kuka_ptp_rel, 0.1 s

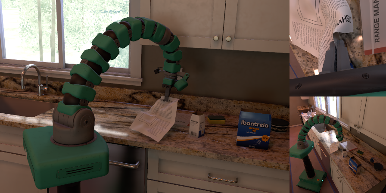R joints -25 13 7 17 -3 24 63, 585 205 179, -7 12 -99, 72 69 3, 2. Torso joints 423. Camera -260 -1191 619, 44 86 -26, 89 -45 3

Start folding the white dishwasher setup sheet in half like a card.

GRIP(0.4)
